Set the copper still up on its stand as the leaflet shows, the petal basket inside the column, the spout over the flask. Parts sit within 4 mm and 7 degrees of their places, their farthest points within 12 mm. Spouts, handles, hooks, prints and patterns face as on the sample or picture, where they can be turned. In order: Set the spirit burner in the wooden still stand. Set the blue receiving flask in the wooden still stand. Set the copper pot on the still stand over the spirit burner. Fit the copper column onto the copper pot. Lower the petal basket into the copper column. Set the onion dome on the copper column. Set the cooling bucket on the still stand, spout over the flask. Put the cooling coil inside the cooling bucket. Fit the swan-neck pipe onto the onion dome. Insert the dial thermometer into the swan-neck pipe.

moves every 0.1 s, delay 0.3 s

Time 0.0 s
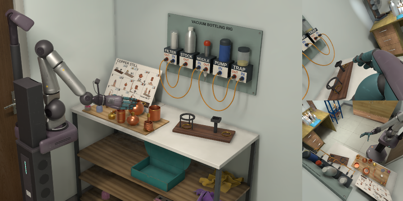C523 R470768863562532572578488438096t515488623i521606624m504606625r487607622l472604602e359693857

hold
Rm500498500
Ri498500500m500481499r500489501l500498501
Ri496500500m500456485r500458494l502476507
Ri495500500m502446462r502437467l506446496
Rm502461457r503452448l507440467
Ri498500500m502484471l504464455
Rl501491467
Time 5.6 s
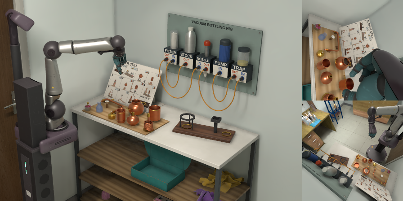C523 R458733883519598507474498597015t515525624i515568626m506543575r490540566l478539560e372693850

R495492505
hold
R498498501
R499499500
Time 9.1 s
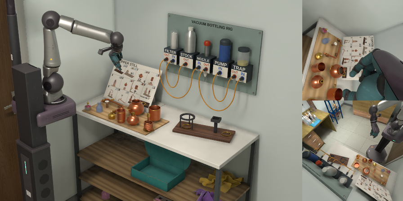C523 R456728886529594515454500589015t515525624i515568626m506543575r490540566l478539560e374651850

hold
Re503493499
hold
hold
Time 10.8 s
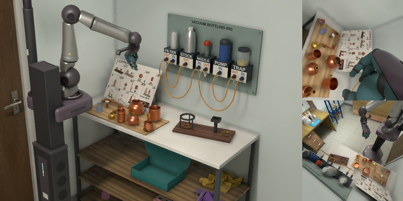C523 R484728886529594517449500586015t515525624i515568626m506543575r490540566l478539560e407643844

B531456512
B527462510
B521470507
B514479505
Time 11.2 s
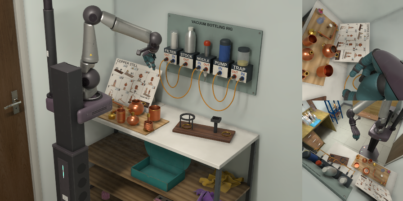C523 R509728886528594518445500584015t515525624i515568626m506543575r490540566l478539560e433643842

B507489503
hold
hold
hold
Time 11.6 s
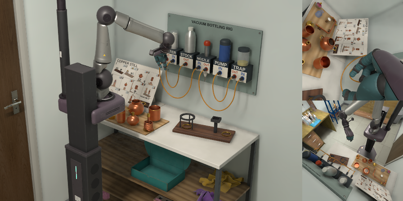C523 R520728887527594518444500583015t515525624i515568626m506543575r490540566l478539560e445643841

hold
hold
hold
hold
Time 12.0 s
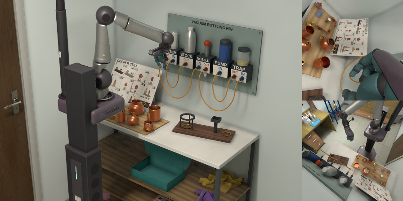C523 R519728887527594518444500583015t515525624i515568626m506543575r490540566l478539560e445643841

hold
R493503504
R486507509
R474516518499499501500
R465524524499499502500
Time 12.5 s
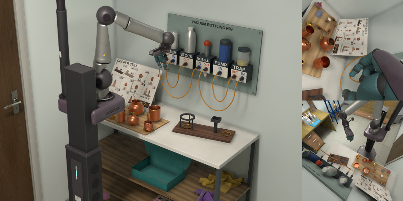C523 R519728887527594518444500583015t515525624i515568626m506543575r490540566l478539560e445643841

R458532529498499504500
R455537532498499504500
R453540533497498505500
R453541533497498505500
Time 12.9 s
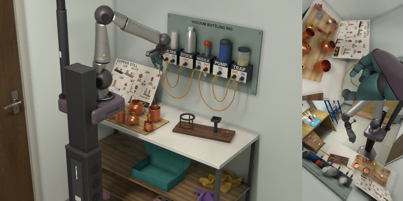C523 R511734893526595518443500582015t515525624i515568626m506543575r490540566l478539560e441643842

R453541533497498505500
R453541533498499505500
R453542533498499505500
R453542533497498505500e542507507
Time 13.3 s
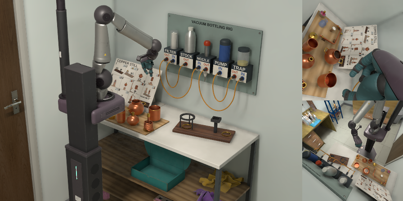C523 R496747905520597515442500581015t515525624i515568626m506543575r490540566l478539560e444643843

R453542533497498505500e550511512
R453542532497498505500e555516518
R454543532498498505500
R454544532498498505500
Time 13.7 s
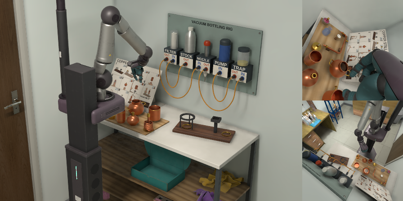C523 R482759915515598512441499581015t515525624i515568626m506543575r490540566l478539560e452644844

R455545532498498504500
R455545531497499504500
R456547530497499505500
R458548529497499505500
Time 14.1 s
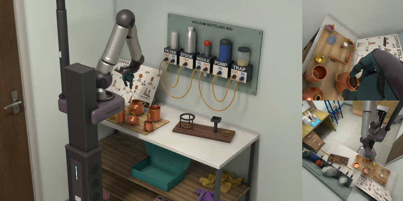C523 R465776927508599508439498579015t515525624i515568626m506543575r490540566l478539560e477654855

R460551528497498505500
R463553526498498504500
R468554521498499503500e544585538
R476552516499499503500e535581529
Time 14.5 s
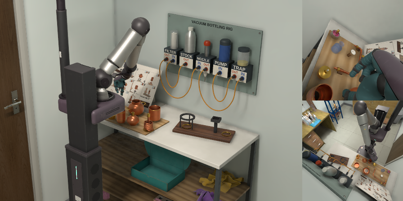C523 R452790936503600505438498578015t515525624i515568626m506543575r490540566l478539560e491666868

R485543509e524566518
R492532504
R497518500
R499508499
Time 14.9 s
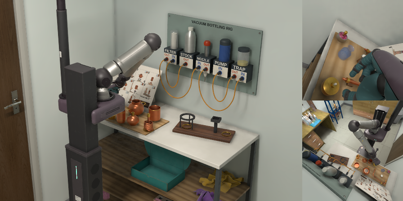C523 R441808944499600502437498577015t515525624i515568626m506543575r490540566l478539560e505692882

hold
hold
hold
hold
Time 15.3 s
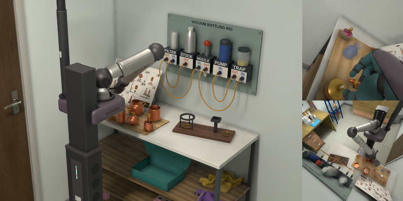C523 R439816945498600502436497577015t515525624i515568626m506543575r490540566l478539560e510705884

hold
hold
R500499498
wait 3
R501505499500501500500
R502511500
R502518500
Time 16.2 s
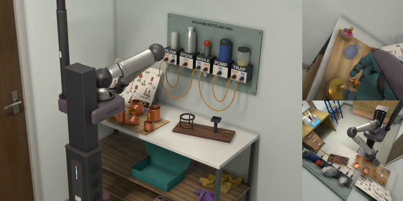C523 R439816945498600502436497577015t515525624i515568626m506543575r490540566l478539560e510705884

R502522500500501500500
R501522500
R500518499
R499511499
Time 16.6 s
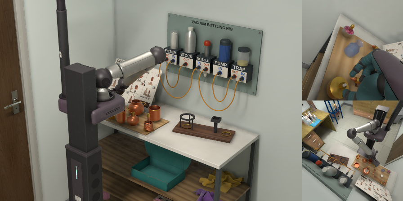C523 R440820946498600502437497578015t515525624i515568626m506543575r490540566l478539560e511709884

hold
hold
hold
hold
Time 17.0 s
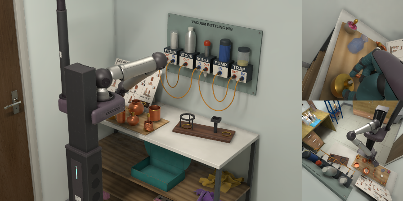C523 R440826946498600502438497578015t515525624i515568626m506543575r490540566l478539560e513718883

Rt500506500i500495500
hold
Rt500506500i500494500
Rt500504500i500494500
Rt500504500i500494500
